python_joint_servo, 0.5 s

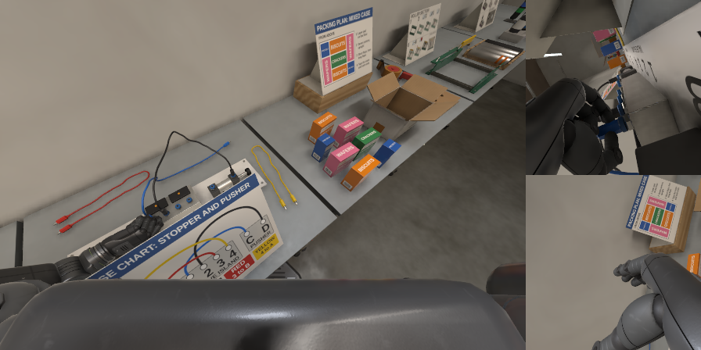R joints 91 64 -27 133 78 -82 145, 363 -186 643, 52 85 -7, 82 -51 -27, 96, tips 15 -12 123, 21 106 124, 4 106 125, -13 107 122, -28 104 102. L joints 54 90 -128 107 54 58 -81, 276 365 81, 96 -4 -27, 2 100 -7, 0, tips 15 -37 104, 18 -58 108, 6 -45 63, -10 -43 56, -22 -42 51. Torso joints 341. Base. Head 0 56. Camera 65 -2 640, 55 0 -83, 0 -100 0
right.servo_j([1.593, 1.117, -0.476, 2.318, 1.359, -1.433, 2.532])
right.gripper.move(0.096)
right.move_thumb(0.015, -0.012, 0.123)
right.move_index(0.021, 0.106, 0.124)
right.move_middle(0.004, 0.106, 0.125)
right.move_ring(-0.013, 0.107, 0.122)
right.move_little(-0.028, 0.104, 0.102)
left.servo_j([0.945, 1.573, -2.235, 1.874, 0.938, 1.005, -1.418])
left.gripper.move(0.000)
left.move_thumb(0.015, -0.037, 0.104)
left.move_index(0.018, -0.058, 0.108)
left.move_middle(0.006, -0.045, 0.063)
left.move_ring(-0.010, -0.043, 0.056)
left.move_little(-0.022, -0.042, 0.051)
torso.move(0.341)
base.move(0.000, 0.000, 0.000)
head.move(-0.002, 0.976)

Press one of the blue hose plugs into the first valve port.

right.servo_j([1.598, 1.113, -0.478, 2.317, 1.358, -1.437, 2.534])
left.servo_j([0.928, 1.564, -2.247, 1.865, 0.948, 1.018, -1.441])
left.move_thumb(0.021, -0.060, 0.088)
left.move_index(0.025, -0.032, 0.088)
left.move_ring(-0.011, -0.044, 0.055)
head.move(-0.001, 0.973)
